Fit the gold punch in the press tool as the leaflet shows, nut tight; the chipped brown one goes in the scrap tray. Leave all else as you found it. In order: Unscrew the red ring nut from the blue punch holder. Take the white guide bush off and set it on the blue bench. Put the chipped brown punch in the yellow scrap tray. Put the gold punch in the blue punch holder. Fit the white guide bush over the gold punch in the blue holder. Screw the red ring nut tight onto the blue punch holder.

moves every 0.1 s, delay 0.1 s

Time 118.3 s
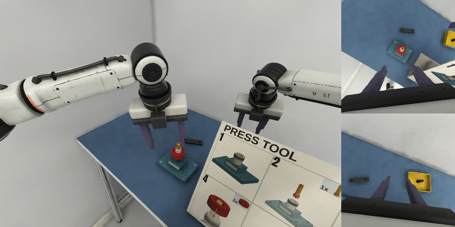C533 R572597371520590538589500455055e596527280 L495586340512597522599489497080e416537305

hold
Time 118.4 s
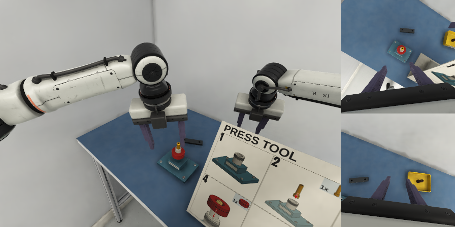C533 R572597371520590538589500455055e596527280 L495586340512597522599489497080e416537305

done
